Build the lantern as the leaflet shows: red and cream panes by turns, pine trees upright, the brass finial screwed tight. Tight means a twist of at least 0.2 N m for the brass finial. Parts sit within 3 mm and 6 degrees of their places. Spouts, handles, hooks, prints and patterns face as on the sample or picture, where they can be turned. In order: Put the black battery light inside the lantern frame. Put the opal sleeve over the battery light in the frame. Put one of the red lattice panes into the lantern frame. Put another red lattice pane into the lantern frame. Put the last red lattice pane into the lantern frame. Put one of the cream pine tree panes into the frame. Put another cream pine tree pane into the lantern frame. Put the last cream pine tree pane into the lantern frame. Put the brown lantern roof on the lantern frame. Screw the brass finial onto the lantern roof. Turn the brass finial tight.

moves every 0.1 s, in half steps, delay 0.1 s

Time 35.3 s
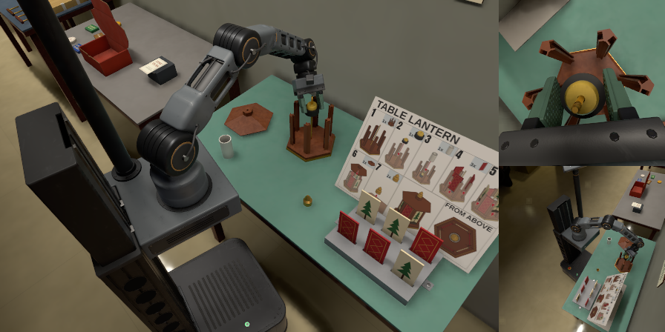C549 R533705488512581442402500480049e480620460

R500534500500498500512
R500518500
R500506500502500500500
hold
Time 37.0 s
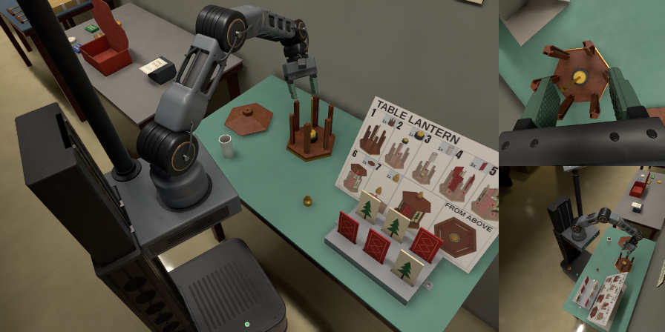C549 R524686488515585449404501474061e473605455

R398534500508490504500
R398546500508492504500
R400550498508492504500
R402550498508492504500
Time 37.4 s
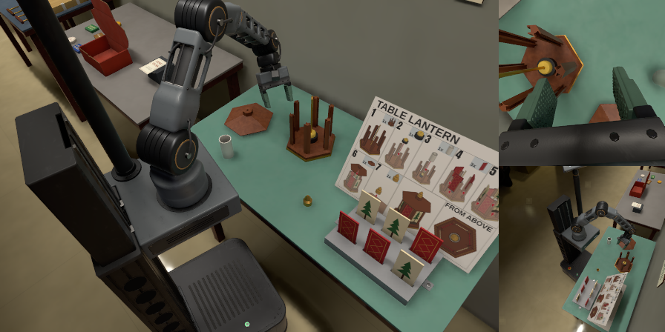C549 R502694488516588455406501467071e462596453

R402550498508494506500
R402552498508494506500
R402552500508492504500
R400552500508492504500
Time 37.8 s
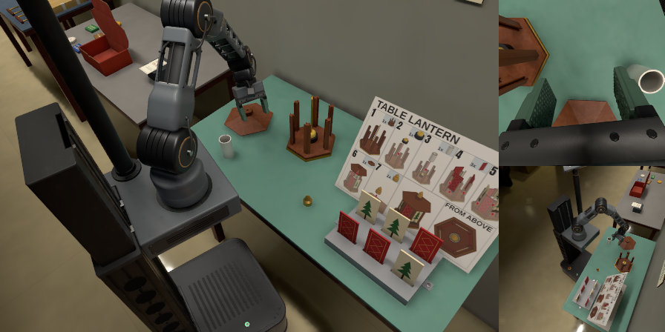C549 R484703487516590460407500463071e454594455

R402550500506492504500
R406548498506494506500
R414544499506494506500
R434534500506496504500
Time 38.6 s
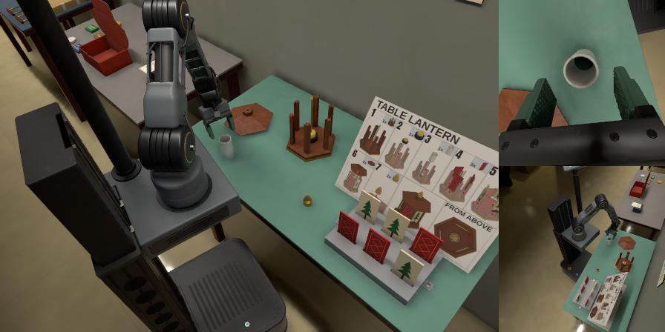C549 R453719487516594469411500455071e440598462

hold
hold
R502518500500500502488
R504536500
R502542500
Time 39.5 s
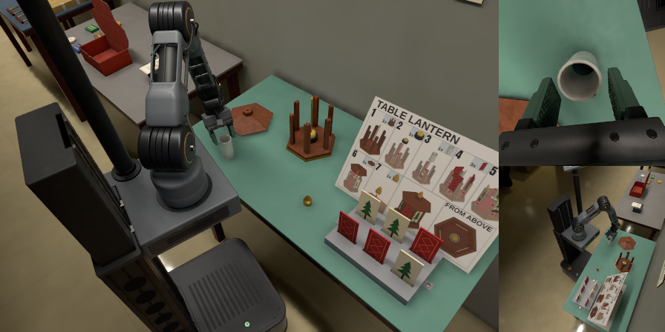C549 R453728487515594469410500456059e441603467

R500498500500498500483
hold
R500500500500500500500
hold
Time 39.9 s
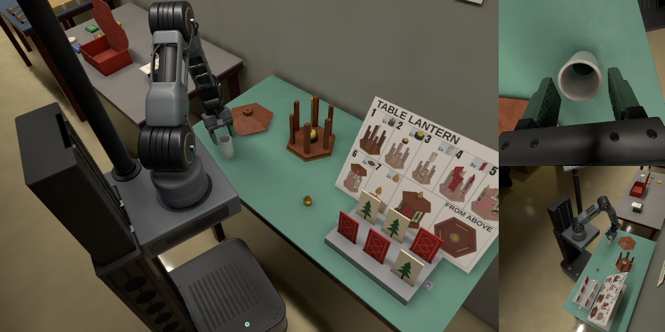C549 R453727487515594470411500455059e441603467

hold
hold
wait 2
R502480500
R506460502500498500500
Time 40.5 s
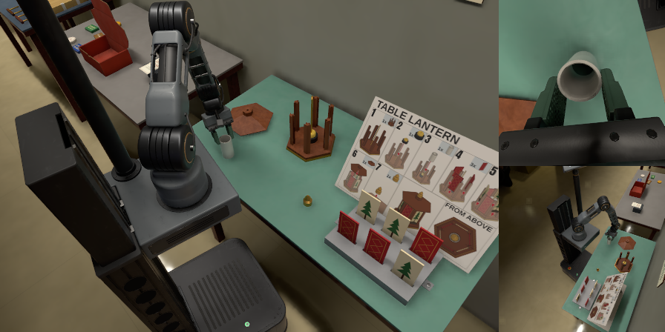C549 R453727487515594470411500455044e441603467

R524440501500496500500
R544428501500494500500
R566428504500492500500
R578432505500492500500
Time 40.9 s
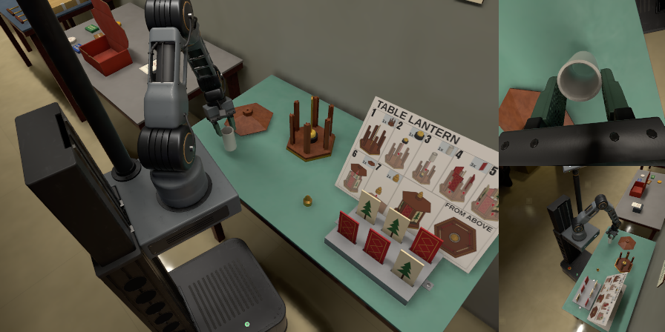C549 R458716487516594470412500453044e443596459

R584434505498494498500
R586436505498494498500
R586438505500492500500
R586440505500492500500
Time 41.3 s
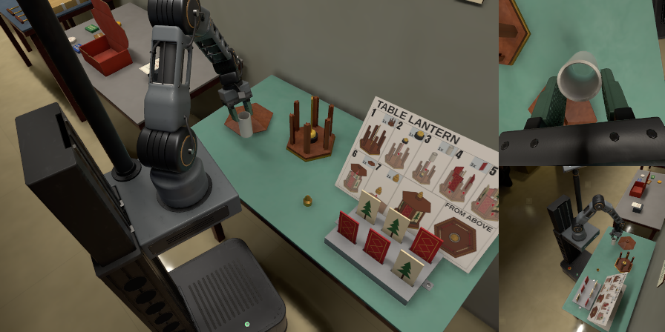C549 R473703488517594471414500449044e449590451

R586438505500492498500
R587438507500494498500
R587438507500494498500
R584440505498492500500
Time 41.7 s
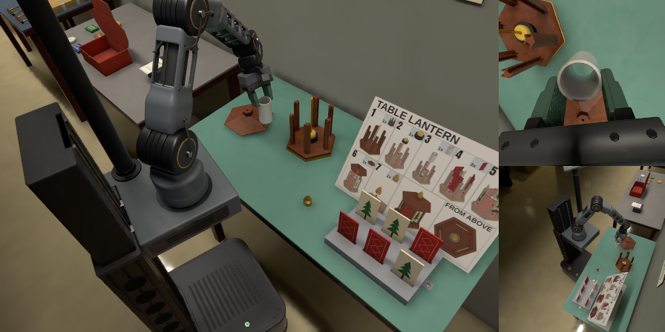C549 R494688490519594472417500444044e454587445

R584438505498492500500
R586438505500494498500
R589440507500494498500
R585444507500492500500
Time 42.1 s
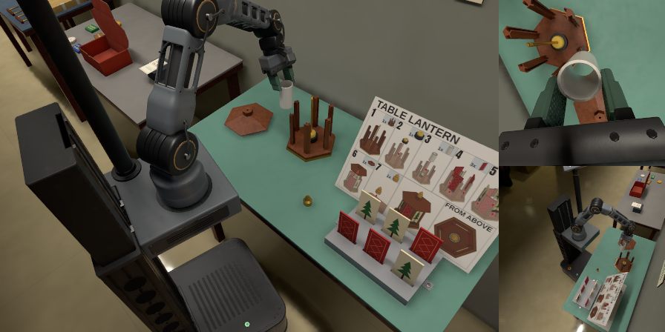C549 R512675491520594473420500439044e460588443

R574460505500492500500
R562480504500492498500
R540504502500494498500
R520520501
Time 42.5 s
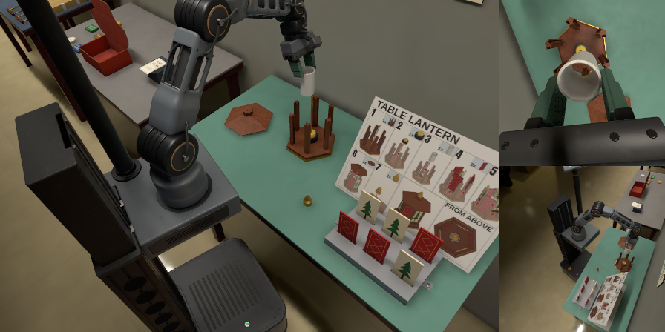C549 R528667492522594474424500435044e466591444

R506518502500498500500
hold
hold
hold
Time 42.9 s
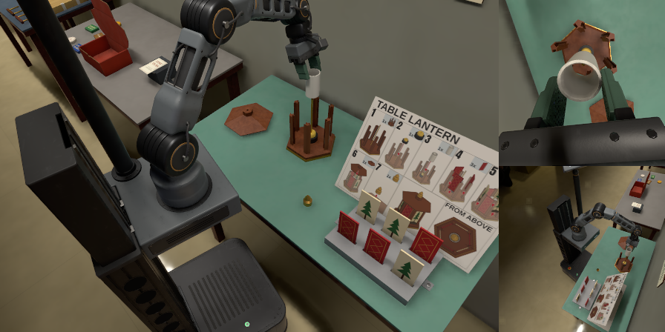C549 R531670492522594474425500434044e468593445

R500512500
R500524502500500498500
R498538502
R498548502
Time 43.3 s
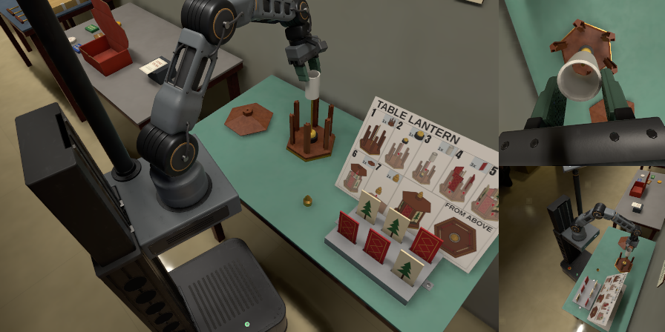C549 R531672492523594474425500434044e468594445

R500566500
R502584500
R502590500
R500592500
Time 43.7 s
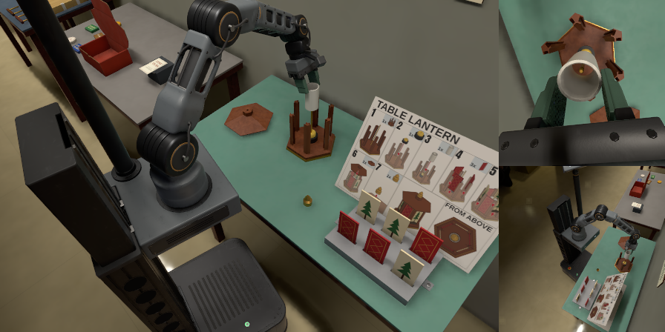C549 R531686493523594474425500434044e471598449

R500592500
R500590500
R500576500
R500560500
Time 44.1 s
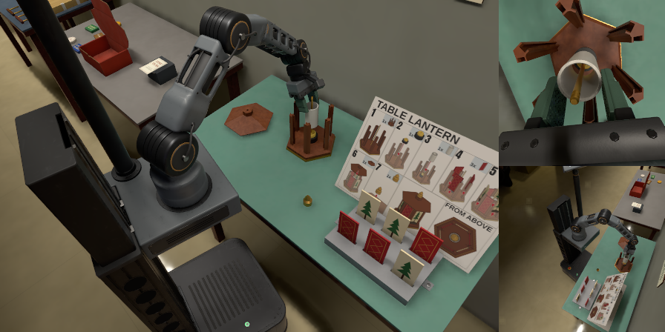C549 R531705493523594474425500434044e476607454

R498544500
R500530500502500500513
R500514500
hold
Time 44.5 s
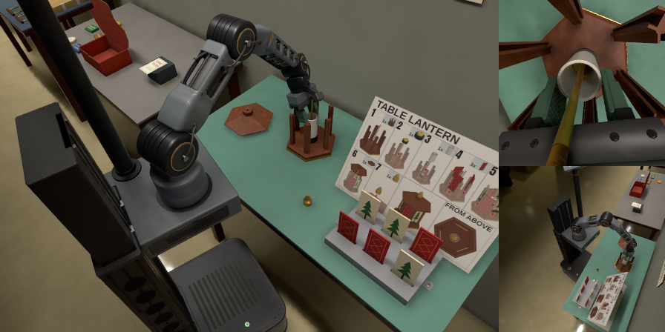C549 R531716493523594474425501434044e478612457

hold
R500502500
hold
hold
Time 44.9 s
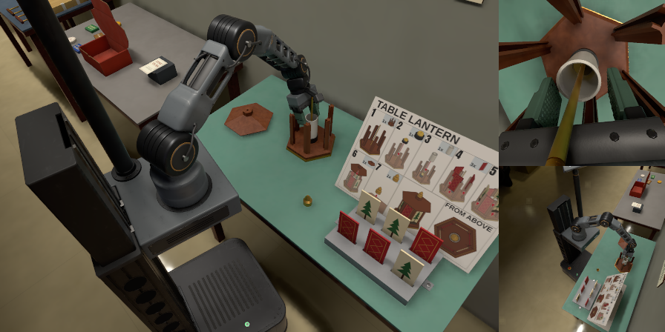C549 R531716493523594475425501434057e478613457

hold
R500480500
R500458500
R500432500
R502418498
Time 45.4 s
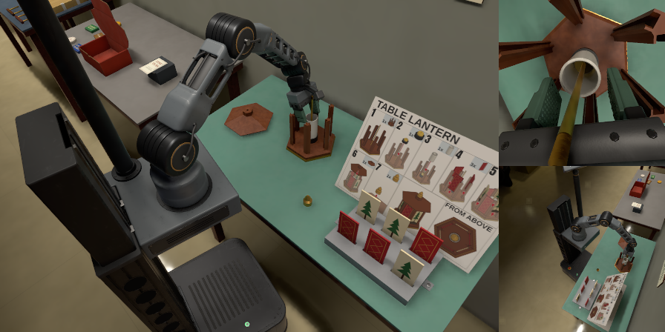C549 R531714493523594475425501434057e477610456

R507422484
R514440463
R524468434
R531488412
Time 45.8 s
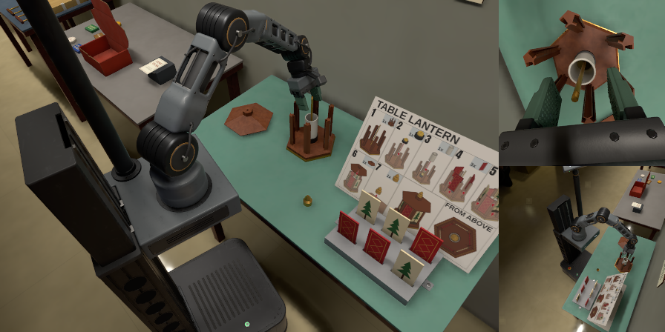C549 R532697489523594475425501434057e474601450

R534502400498498502500
R534508396498498500497
R532510394
R528510394500500500500
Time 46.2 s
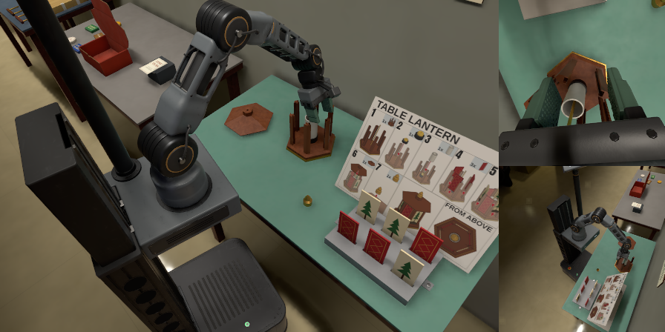C549 R539696469523594475426500433057e476596440

R524510394500500500497
R522510394
R518510395500500500497
R514510393
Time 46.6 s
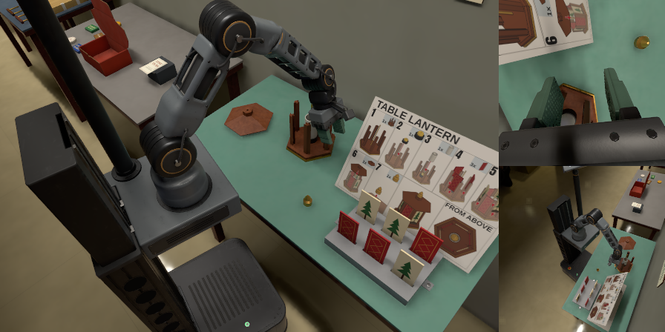C549 R545698446523594475426501433051e479593430

R511510391498500500497
R507510391
R505510391500500500497
R501510392500500500500
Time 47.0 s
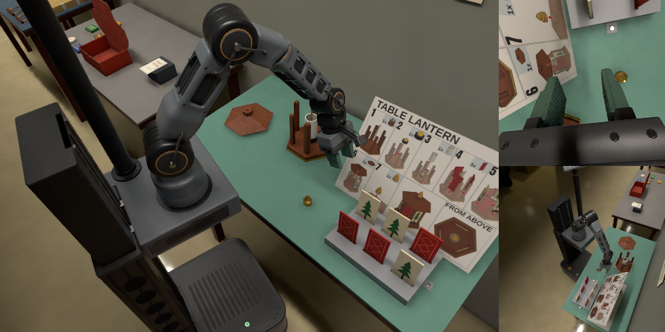C549 R547701423523594475426500433045e481591419

R497510392498500500497
R496510394
R496510398500500500497
R492510406
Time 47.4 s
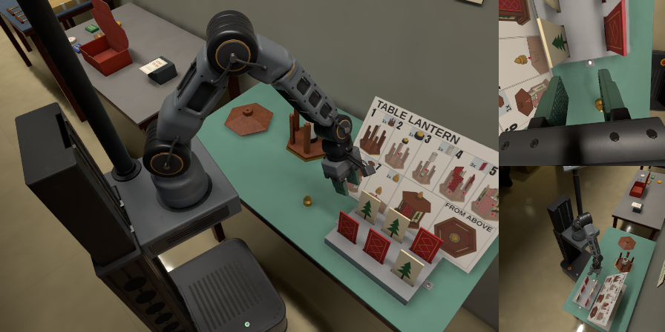C549 R547703400523594475426500433039e482590409

R494506430500500500497
R495504454
R499502478498500500497
R500500492
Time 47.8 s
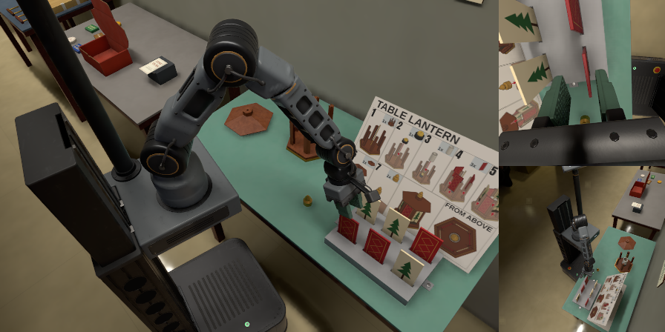C549 R546704385523594475426501433033e482590401

hold
hold
R504518502500500500488
R506536504
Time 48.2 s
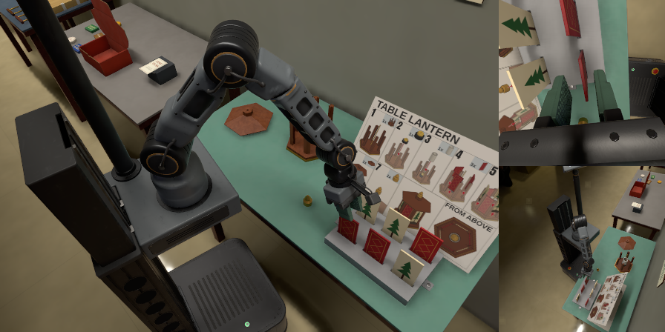C549 R546704384523594475426500433030e482591401

R504544504
R500536502
R498522500
hold
